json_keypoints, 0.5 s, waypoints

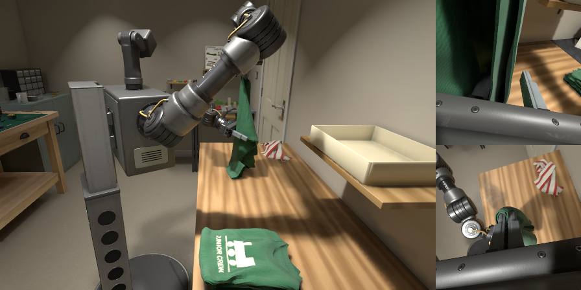R 520 -75 500, 34 55 -77, 85 -52 0, 3. L 500 -135 229, 47 -83 -31, -87 -49 0, 40. Base. Camera -172 -943 566, 51 79 -34, 85 -53 2
{"right": {"points": [479.5, -141.0, 592.3, 510.1, -69.4, 500.3, 529.4, -81.1, 500.3]}, "left": {"points": [444.4, -35.1, 266.2, 474.1, -149.3, 229.2, 526.4, -120.0, 229.3]}, "base": [0.0, 0.0, 0.000]}

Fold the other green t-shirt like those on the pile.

{"right": {"points": [479.2, -140.7, 592.6, 510.9, -69.7, 500.6, 528.0, -80.1, 500.6]}, "left": {"points": [434.9, -19.4, 275.5, 464.6, -133.6, 238.6, 516.9, -104.3, 238.6]}}
